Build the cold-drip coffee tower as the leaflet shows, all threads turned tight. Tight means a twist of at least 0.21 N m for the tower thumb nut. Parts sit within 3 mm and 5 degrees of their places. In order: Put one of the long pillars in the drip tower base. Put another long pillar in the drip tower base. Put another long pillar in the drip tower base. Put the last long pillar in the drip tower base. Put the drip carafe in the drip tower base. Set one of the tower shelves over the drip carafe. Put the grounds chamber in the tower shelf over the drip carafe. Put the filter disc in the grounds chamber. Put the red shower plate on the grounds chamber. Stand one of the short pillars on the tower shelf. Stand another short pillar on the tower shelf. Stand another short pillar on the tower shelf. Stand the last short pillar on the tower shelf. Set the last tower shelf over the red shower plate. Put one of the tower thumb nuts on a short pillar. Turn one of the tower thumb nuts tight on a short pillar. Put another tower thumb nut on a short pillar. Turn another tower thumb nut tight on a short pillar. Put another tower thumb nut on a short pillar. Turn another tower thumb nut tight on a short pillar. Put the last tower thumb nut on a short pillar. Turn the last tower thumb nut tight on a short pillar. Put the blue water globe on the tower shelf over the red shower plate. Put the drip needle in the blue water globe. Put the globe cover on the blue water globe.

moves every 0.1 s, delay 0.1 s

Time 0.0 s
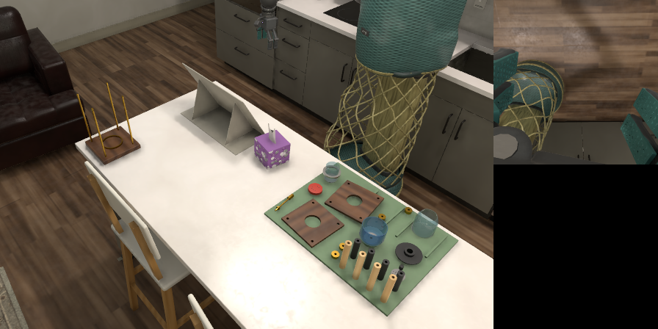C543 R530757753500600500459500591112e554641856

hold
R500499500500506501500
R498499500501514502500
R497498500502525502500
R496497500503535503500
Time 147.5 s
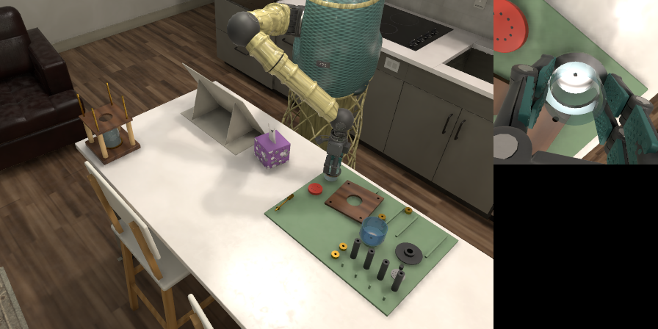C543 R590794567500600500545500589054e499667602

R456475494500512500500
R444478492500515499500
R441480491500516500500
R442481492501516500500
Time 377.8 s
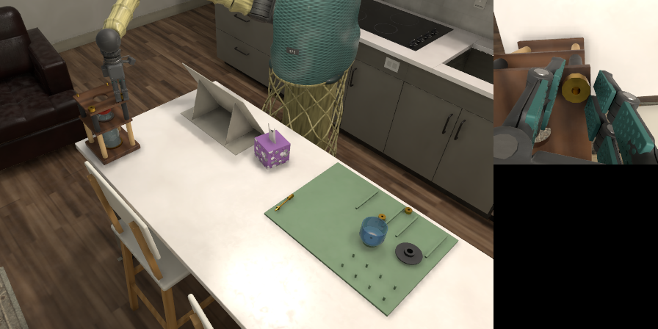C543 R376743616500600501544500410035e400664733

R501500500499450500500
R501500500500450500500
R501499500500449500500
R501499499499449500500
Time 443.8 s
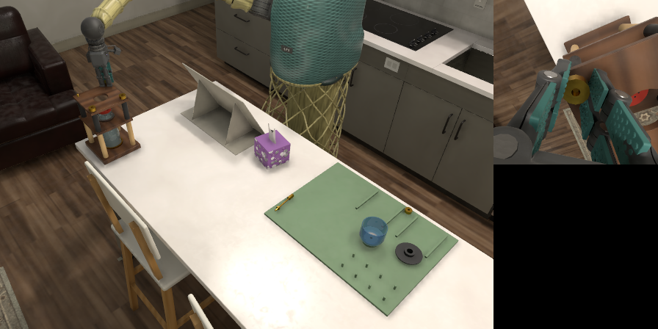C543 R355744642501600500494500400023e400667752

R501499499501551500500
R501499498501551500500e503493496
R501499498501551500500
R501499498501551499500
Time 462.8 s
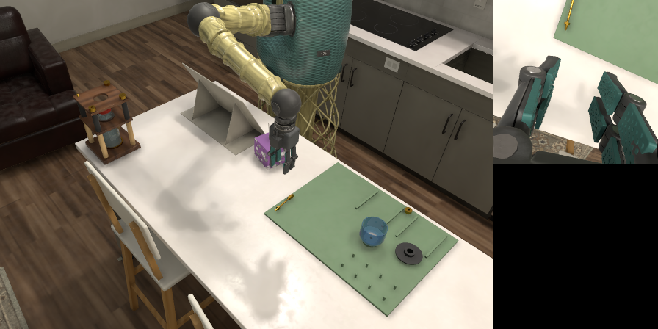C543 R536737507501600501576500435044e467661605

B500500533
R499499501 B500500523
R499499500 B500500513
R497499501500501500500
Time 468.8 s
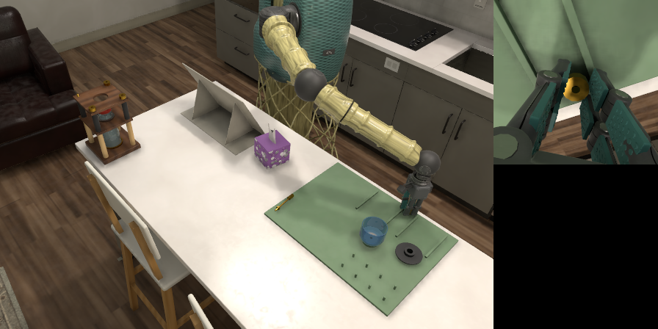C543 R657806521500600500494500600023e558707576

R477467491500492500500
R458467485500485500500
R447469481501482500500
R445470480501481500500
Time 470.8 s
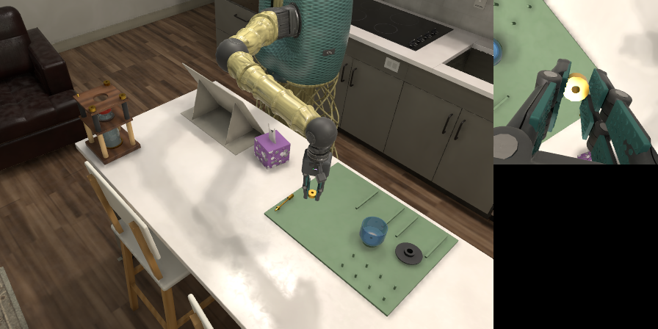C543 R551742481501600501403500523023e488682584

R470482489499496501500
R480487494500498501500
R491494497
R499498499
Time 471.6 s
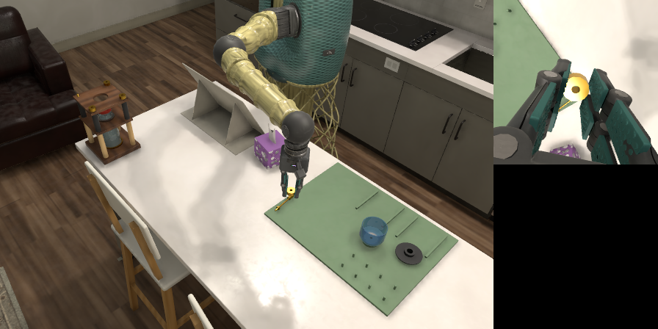C543 R536734475499600501401499516023e487680585

hold
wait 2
R501498501 B500500498
B500500491
R501499501 B500500481
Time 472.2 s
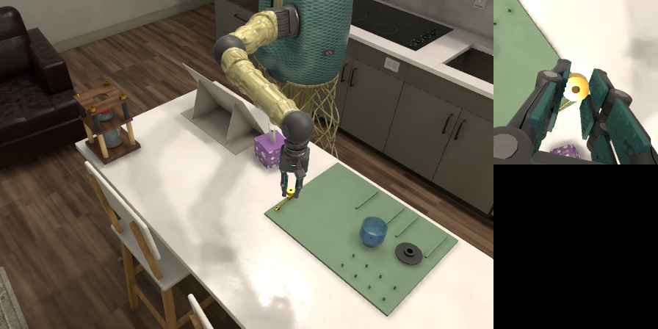C543 R535734475499600501401499516023e487680585

B500500470
R497499502 B500500461
B500500452
R499499501 B500500444
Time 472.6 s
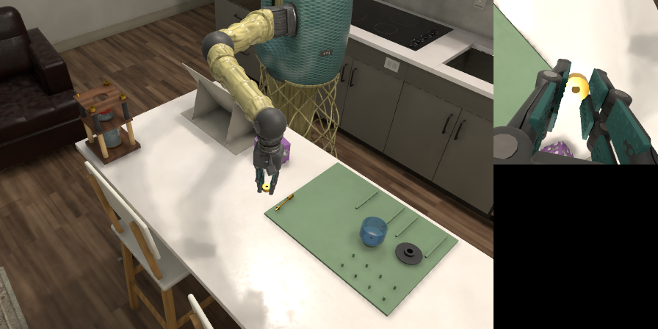C543 R513734480499600501403499525023e473680594

R500499501 B500500437
B500500432
R500498502 B500500427
R500498502499500500500 B500500424
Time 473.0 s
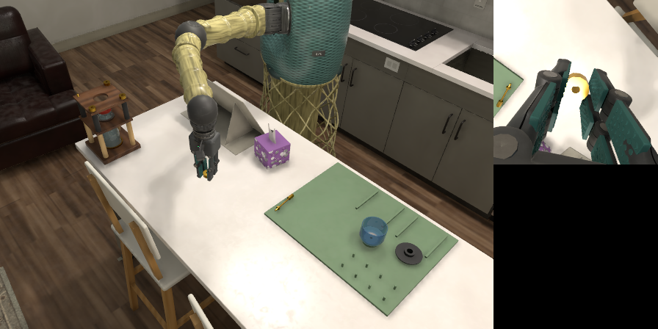C543 R464734497500600501409499542023e448680616

B500500422
B500500421
B500500422
B500500425
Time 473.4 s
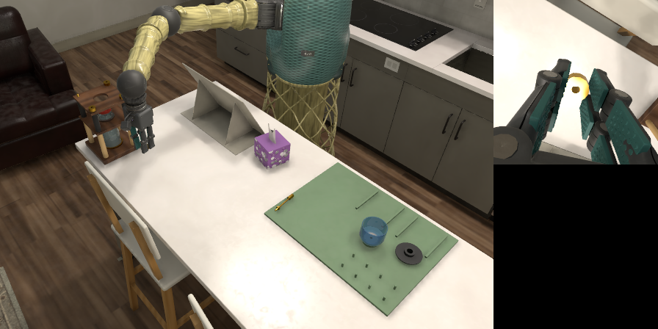C543 R410734532500600500422500563023e421680652

B500500429
B500500433
R502499499 B500500439
B500500447
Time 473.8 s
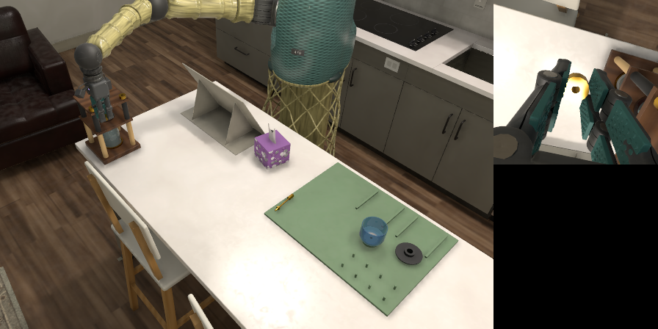C543 R368734574500600500438500578023e406680689

B500500455
R503499498 B500500463
B500500473
R502499498 B500500484
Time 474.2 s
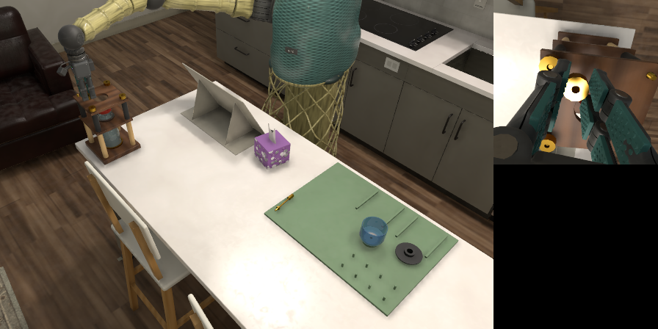C543 R347734606500600500450500587023e400680714

R502499497 B500500493
hold
hold
hold
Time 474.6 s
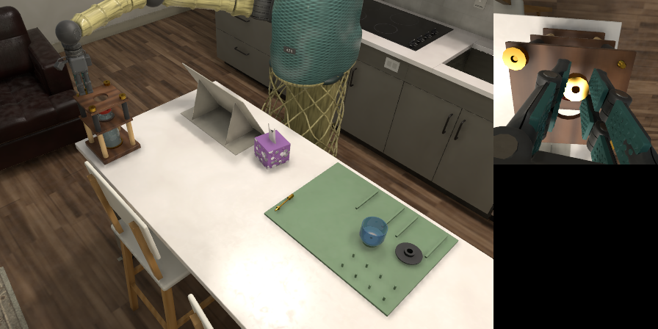C543 R343734612500600500452500588023e400680719

hold
R493501505
R484504511500499500500
R476506516
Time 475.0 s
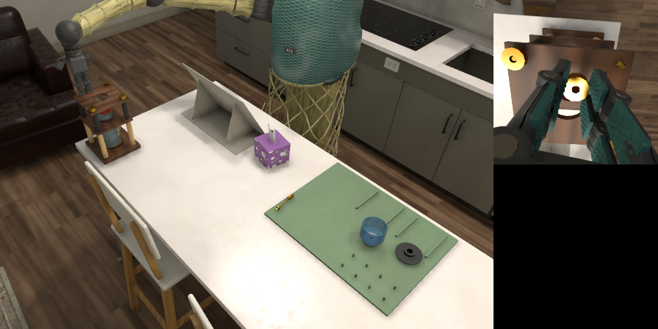C543 R342734613500600500452500588023e400680719

R474507518500499500500
R480507514
R489507508
R497504503
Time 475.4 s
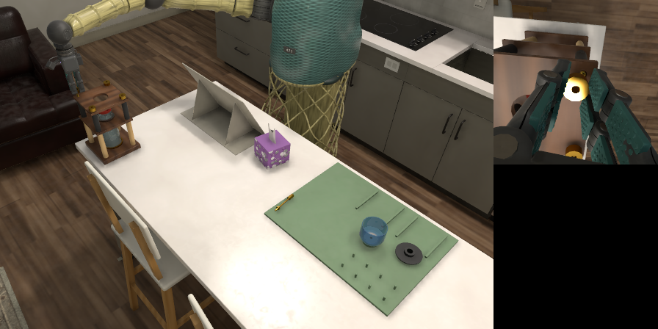C543 R331738620501600500451500587023e399683719

hold
R501499501
hold
hold
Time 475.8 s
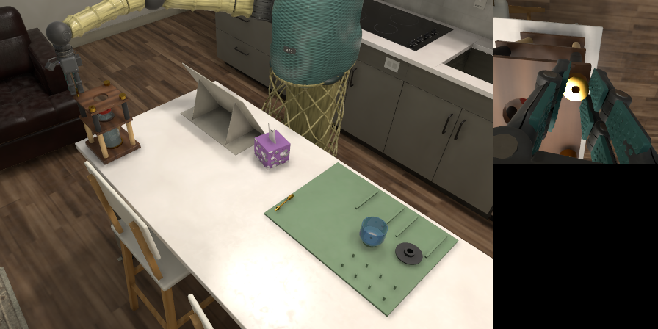C543 R330739621500600500451500587023e399683720

hold
hold
R501499499
R501500498
R501501498
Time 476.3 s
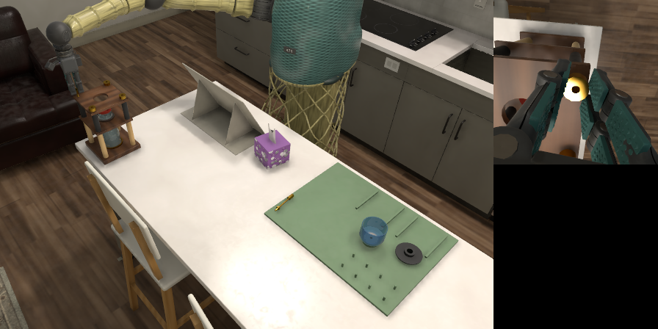C543 R330739621500600500451500587023e399684720

R501501499
R501502500
R502503500
R501504500
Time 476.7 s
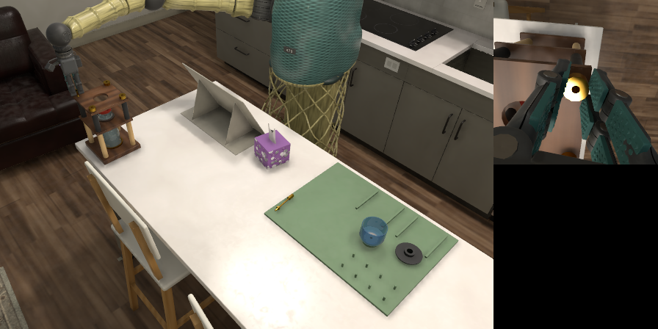C543 R330740620500600500451500587023e399684719

R501502500
R501500500
hold
hold
hold
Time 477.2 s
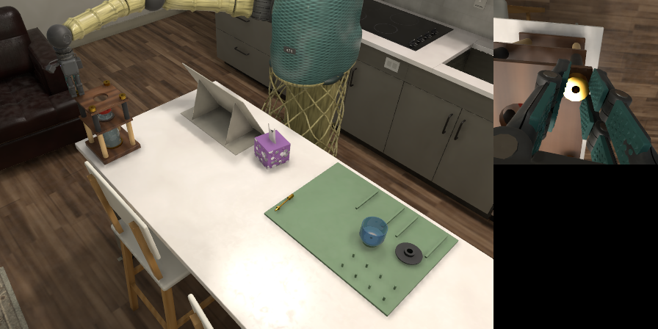C543 R330741620500600500451500587023e399685719

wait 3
R501499500500521501500
R501499500500543501500
R500499500500550500500
R500499500501551500500
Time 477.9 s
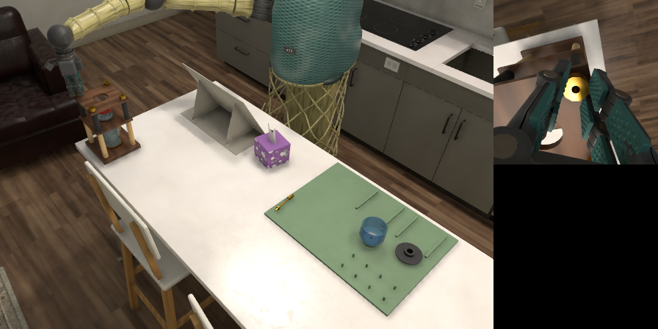C543 R330742620500600500491500600023e399684720

R501499500501551500500
R501499500500551500500
R501499500500551500500
R501499501501551500500
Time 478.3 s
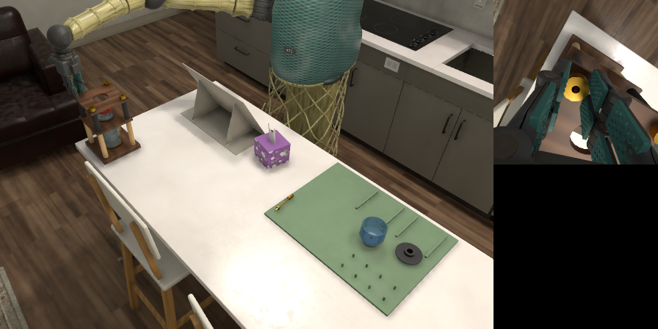C543 R330742620500600501564499577023e399683719

R501499500501551500500
R501499500501551500500
R501499501501551500500
R501499501500549500500
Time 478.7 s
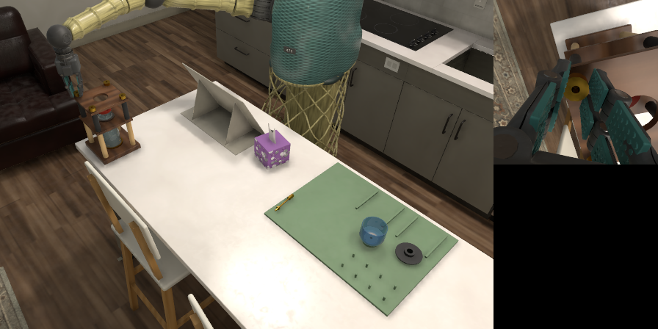C543 R330742620500600501599499510023e400681718

R501499501500537500500
R501499501500524499500
R501499500500518499500
R501499500500516500500
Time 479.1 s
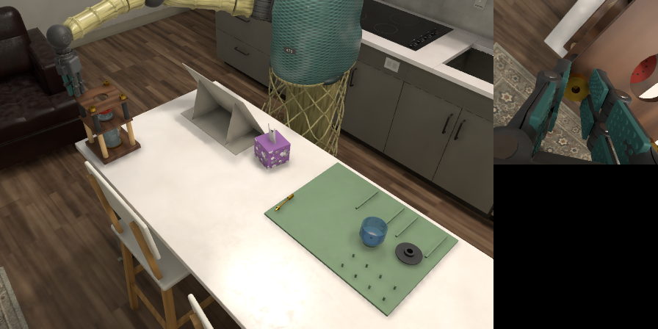C543 R330742620501600500592499461023e400680718

R501499500500516500500
R501499501501518500500
R501499501501530500500
R501499501500543500500
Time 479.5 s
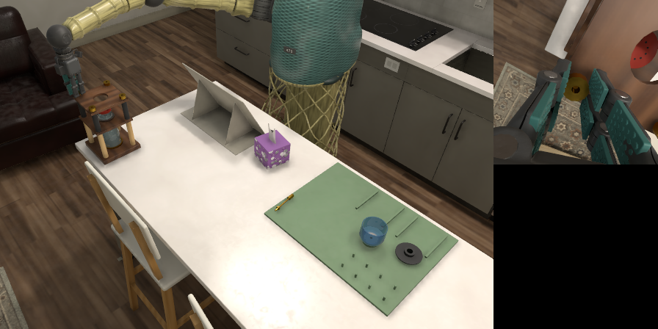C543 R330742620501600501577500436023e400680718

R501499500500550500500
R501499500501551500500
R501498500500551500500
R501498500500551500500
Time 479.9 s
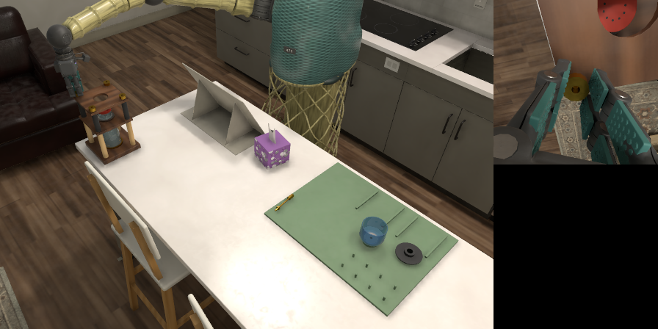C543 R330742620501600500512500401023e400678718

R500498501501551500500
R500498500500549500500
R500498500500538500500
R500498500500525500500
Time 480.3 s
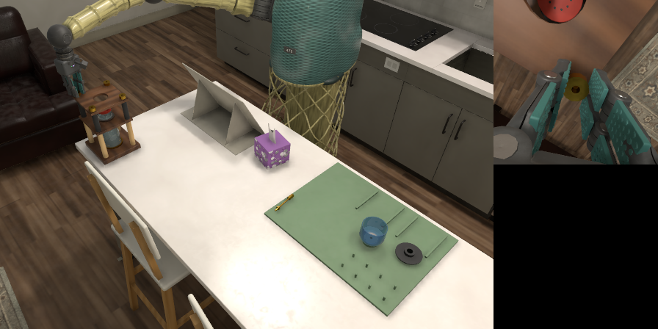C543 R330742620500600499442500419023e401676718

R500498500500518500500
R500498500501516500500
R500498500501516500500
R500498500500518500500
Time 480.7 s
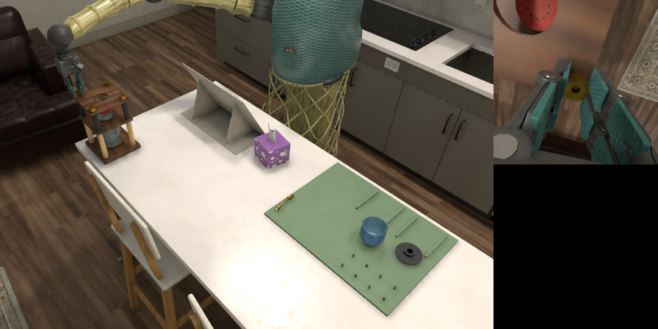C543 R330742620500600500421500439023e401675718

R500498500500529500500
R500498500500542500500
R500498500500549500500
R500498500501549500500
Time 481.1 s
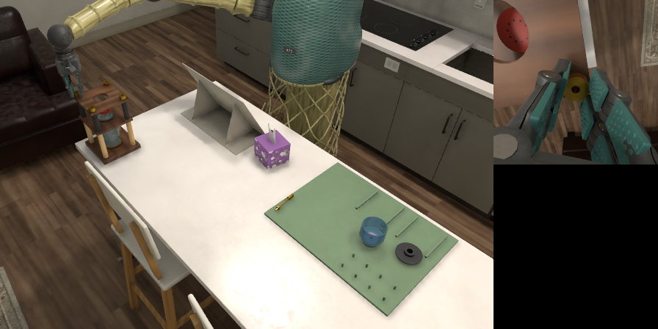C543 R330742620500600500401500486023e402674717

R500498500501533500500
R500498500500513500500
hold
hold
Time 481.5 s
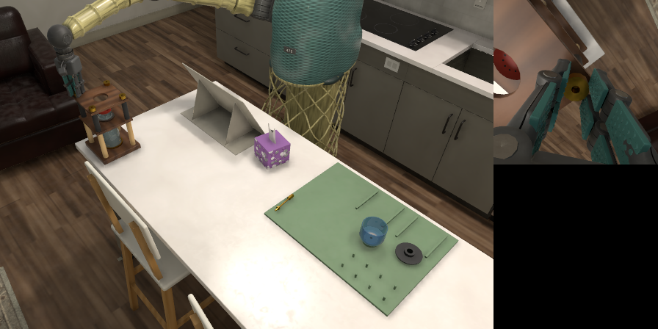C543 R330742620500600500403500525023e402672716

R501499500500500500500
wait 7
R500499500500499500512
R500498500
R500498500500498500500
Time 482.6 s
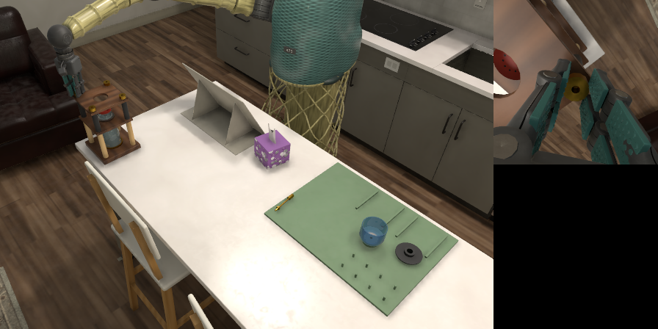C543 R330742620500600500403500525024e403672716

R501499500500495500500
R502500500500478500500
R501500500500459500500
R501500500500451500500
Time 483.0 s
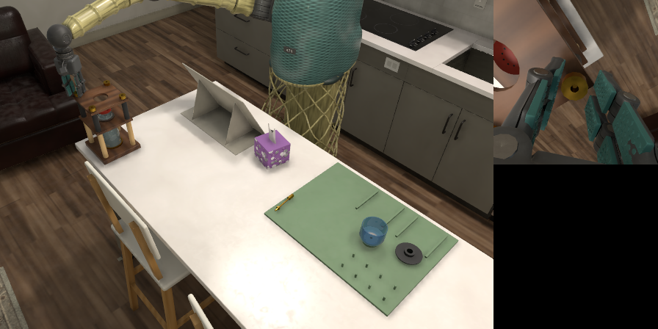C543 R330742620500600500400500509035e402673717

R501500500499449500500
R501499500499449501500
R501499500500449501500
R501499500500449500500
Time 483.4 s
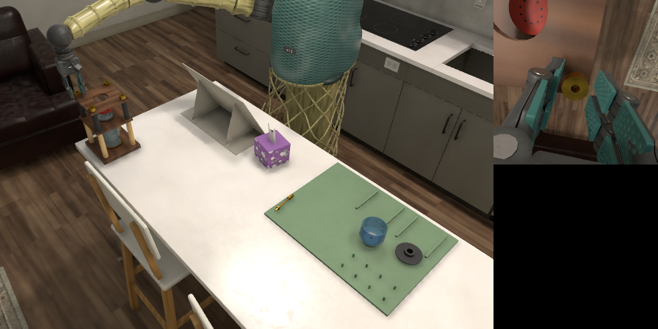C543 R330742620500600499422500438035e401675718

R501500499500449500500
R501500500500450500500
R501500500500450500500
R501499500499449500500
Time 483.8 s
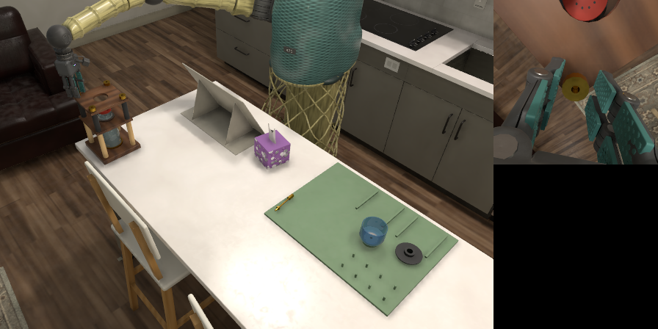C543 R330742620501600500488500401035e401677718

R502500500500449500500
R501500500500449500500
R501500500500449500500
R501499500499450500500
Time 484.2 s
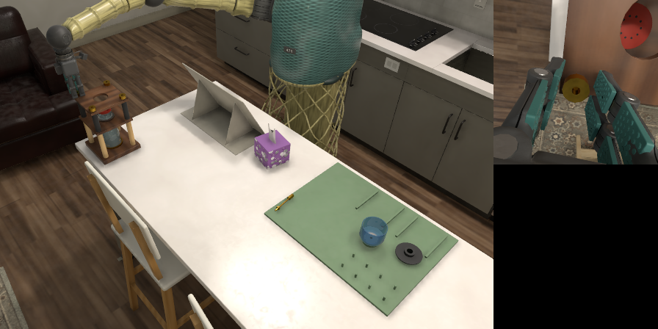C543 R330742620501600501562500421035e400680718

R501499500499450500500
R501499500500449500500
R501500500500449501500
R501500500500449501500
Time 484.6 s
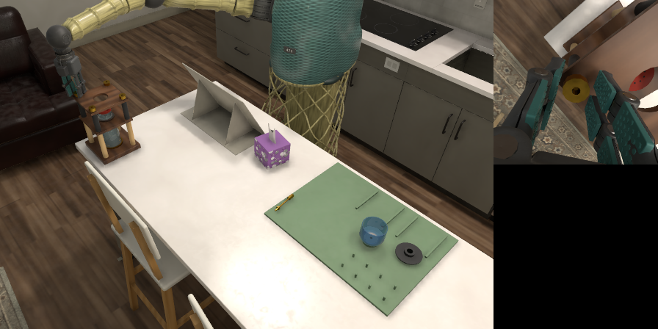C543 R330742620501600501599499487035e400681718

R501500500500449500500
R501499500500450500500
R501499500500450500500
R502499499500449500500
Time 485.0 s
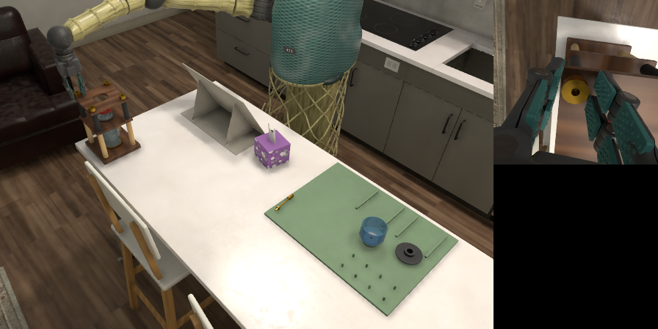C543 R330743620500600501580499560035e399683719

R502500499500449500500
R501500500500449500500
R501500500500449500500
R501500500500449500500
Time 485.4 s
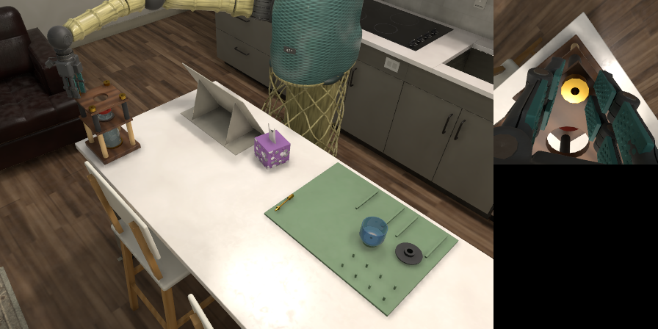C543 R330743620500600501514499599035e399684719

R501500500499450500500
R501499500499450500500
R501499500500465500500
R501499500500486500500
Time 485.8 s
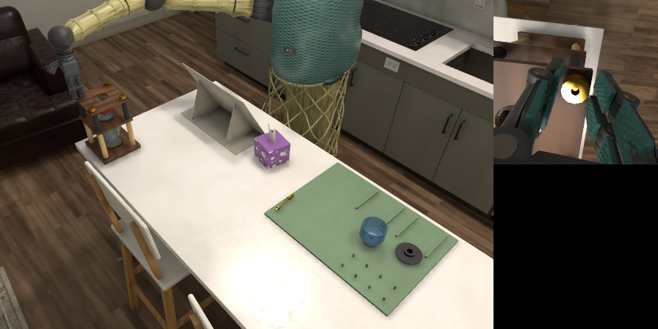C543 R330743620500600500441500581035e398685720

R501499499500497500500
R501499500500500500465
hold
hold
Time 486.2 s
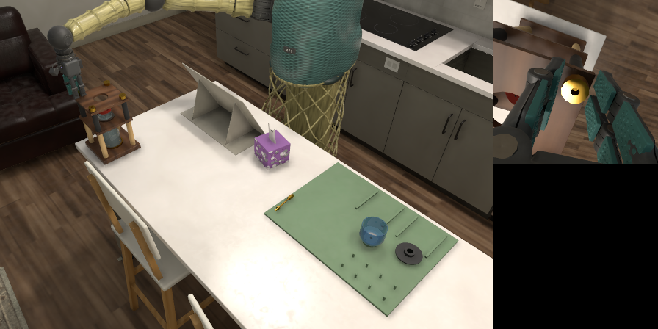C543 R330743620500600500431500572035e398685720

hold
hold
hold
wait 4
R501499501500521500500
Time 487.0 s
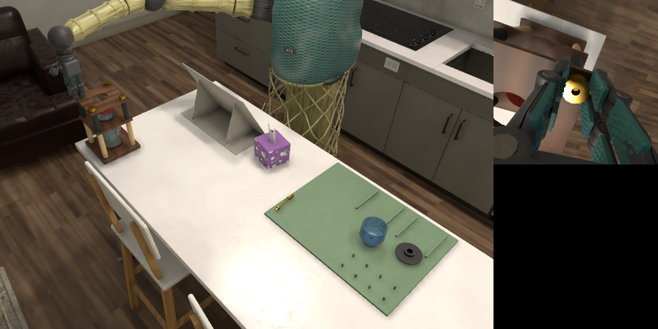C543 R330743620500600500431500573024e398685720

R501499501501543500500
R501499501501551500500
R501499500500551500500
R501499500500551500500
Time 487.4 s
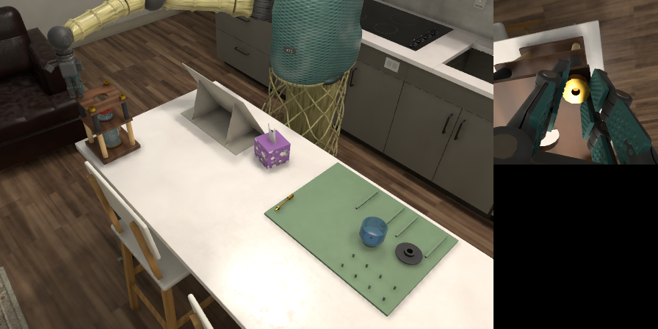C543 R330743620500600500486500599024e398685720

R501499500501550500500
R501499501501540500500
R501499501500527500500
R501499501500519500500
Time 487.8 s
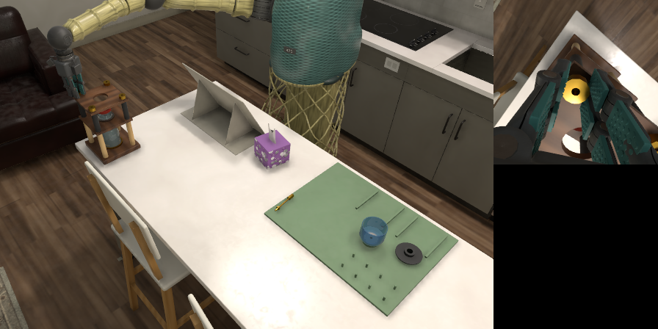C543 R330743620500600501550499587024e399683719

R501498501501517500500
R501498500501517500500
R501498500500516500500
R501498500500523500500
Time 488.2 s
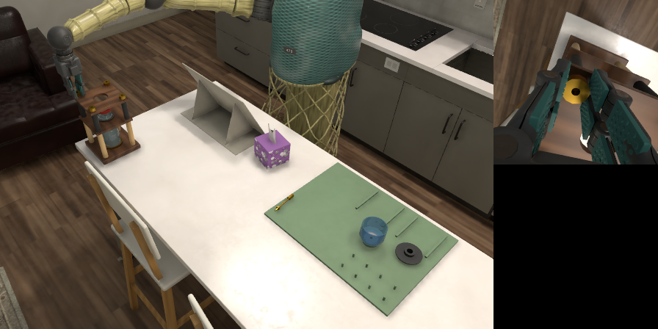C543 R330743620500600501571499571023e399683719

R501498501501537500500
R501498501500547500500
R501498500500550500500
R501498500501551500500
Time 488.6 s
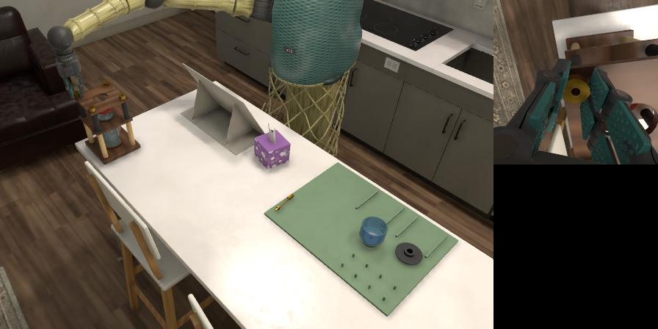C543 R330743620500600500598500519023e399682719

R501498500500551500500
R501498500500551499500
R501498500500551499500
R501498500500550500500
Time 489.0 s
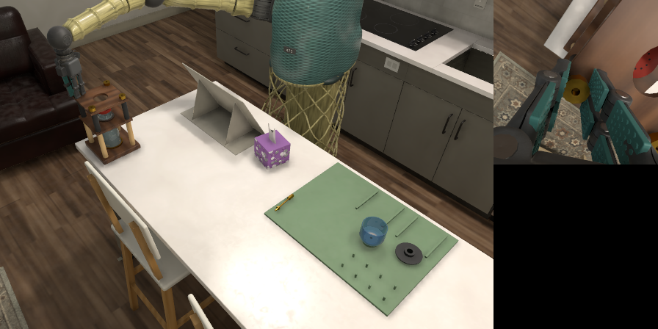C543 R330743620501600500583500445023e400680719

R501498500500550500500
R501498500500551500500
R501498500500551500500
R501498500500550499500
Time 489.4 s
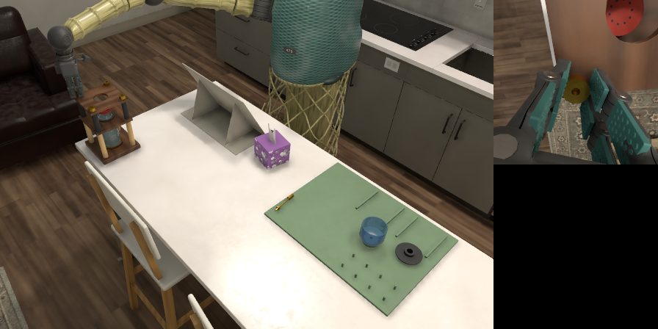C543 R330743620500600500521500402023e400678719

R501498500500539499500
R501498500500526500500
R501498500500519500500
R501498500500517500500
